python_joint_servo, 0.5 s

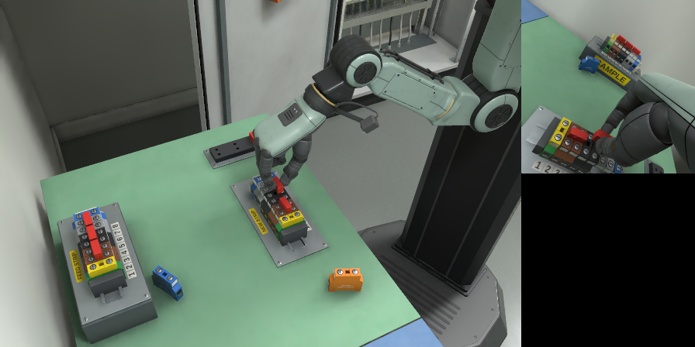R joints 29 -6 129 2 -82 -3, 479 -195 105, 7 -3 -100, 89 -45 7, 0, tips 20 44 148, 22 70 150, 8 54 76, -13 51 67. Torso joints 714. Base. Camera 975 228 794, -51 -48 -72, -69 73 0
arm.servo_j([0.515, -0.097, 2.246, 0.033, -1.431, -0.044])
arm.gripper.move(0.000)
arm.move_thumb(0.020, 0.044, 0.148)
arm.move_index(0.022, 0.070, 0.150)
arm.move_middle(0.008, 0.054, 0.076)
arm.move_ring(-0.013, 0.051, 0.067)
torso.move(0.714)
base.move(0.000, 0.000, 0.000)

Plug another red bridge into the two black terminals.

arm.servo_j([0.521, -0.123, 2.218, 0.048, -1.366, -0.056])
arm.move_thumb(0.021, 0.056, 0.145)
arm.move_index(0.023, 0.059, 0.146)
arm.move_middle(0.008, 0.053, 0.076)
arm.move_ring(-0.013, 0.051, 0.068)
